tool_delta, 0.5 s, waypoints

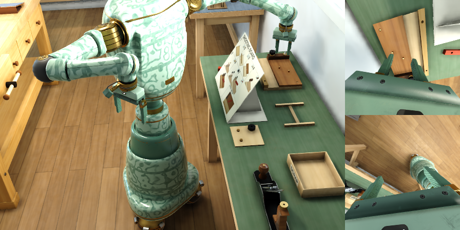R -189 859 1177, -1 100 1, -82 -1 58, 110. L 534 990 1867, 1 100 0, -89 0 45, 48. Base. Camera 1157, -3 59 80, 100 4 0

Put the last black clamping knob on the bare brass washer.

R500500500500500500500 L637463447500501430507 B500500500
